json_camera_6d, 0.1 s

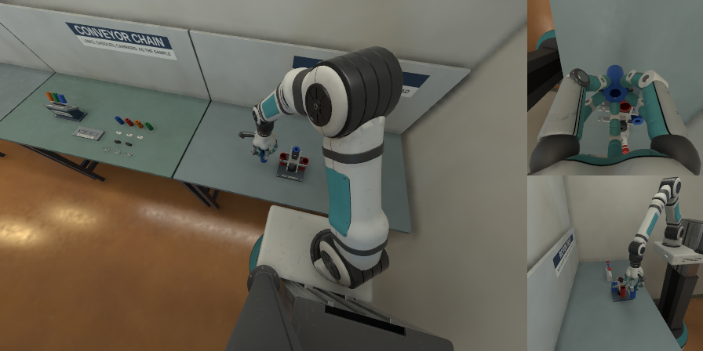R 3 -115 852, 0 42 91, 85 -48 23, 32, tips 0 -25 146, 24 -7 146, 14 20 145, -14 19 146, -22 -7 145. Base. Camera 1723, 0 -43 -90
{"arm": {"position": [0.003, -0.115, 0.852], "rotation": [-0.528, -0.770, 0.359, 0.849, -0.476, 0.228], "gripper": 0.032, "thumb": [0.000, -0.025, 0.146], "index": [0.024, -0.007, 0.146], "middle": [0.014, 0.020, 0.145], "ring": [-0.014, 0.019, 0.146], "little": [-0.022, -0.007, 0.145]}, "base": [0.000, 0.000, 0.000]}

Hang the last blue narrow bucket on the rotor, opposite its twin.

{"arm": {"position": [0.029, -0.112, 0.837], "rotation": [-0.223, -0.883, 0.413, 0.975, -0.200, 0.098], "gripper": 0.018, "thumb": [0.000, -0.016, 0.142], "index": [0.010, -0.003, 0.139], "middle": [0.007, 0.010, 0.139], "ring": [-0.008, 0.010, 0.140], "little": [-0.010, -0.004, 0.139]}, "base": [0.000, 0.000, 0.000]}
